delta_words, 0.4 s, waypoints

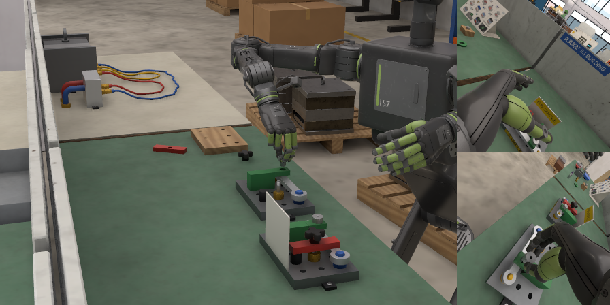R 139 604 1717, 0 100 1, 43 1 -90, 16, tips 15 28 124, 24 60 125, 5 58 125, -10 43 56, -22 42 51. L 303 446 1325, -91 32 25, 26 1 96, 96, tips 15 12 123, 21 -106 124, 4 -106 125, -13 -107 122, -28 -104 102. Base. Camera 710, 0 33 94, 100 1 0

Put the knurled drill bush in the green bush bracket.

R down 1 away 1 close 15t500511497i499497499m500492496r500500500l500500500 L right 0 tipaway 0 B500500500
